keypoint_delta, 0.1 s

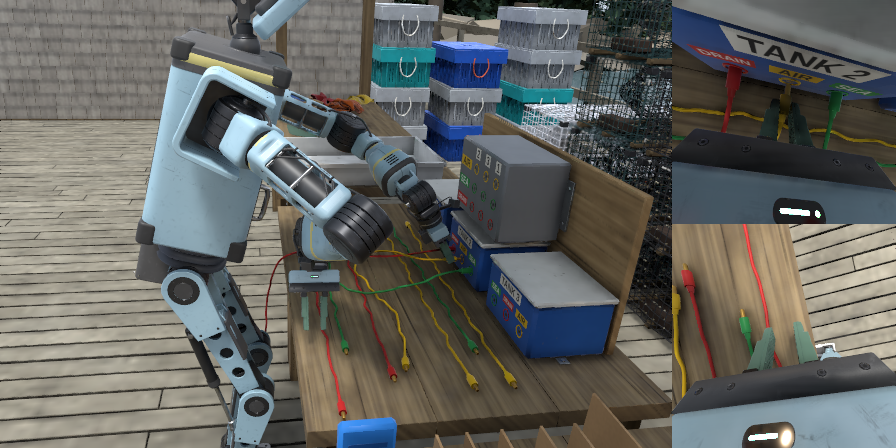R -28 688 1069, 5 86 -50, -99 -1 -12, 27. L 341 684 1432, 49 87 5, 14 -2 -99, 14. Base. Camera 738, 1 38 92, 100 -3 0

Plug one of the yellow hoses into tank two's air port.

L507500501497500513501500486 B500500500
